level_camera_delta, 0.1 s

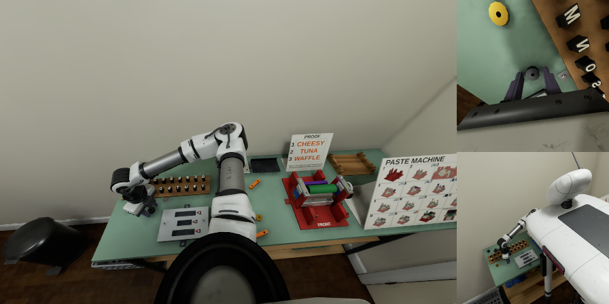R -328 637 262, 0 100 0, 30 0 95, 39. Base. Camera 657, 0 73 68, 100 0 0

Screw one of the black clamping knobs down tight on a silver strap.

R500505500500500500500 B500500500
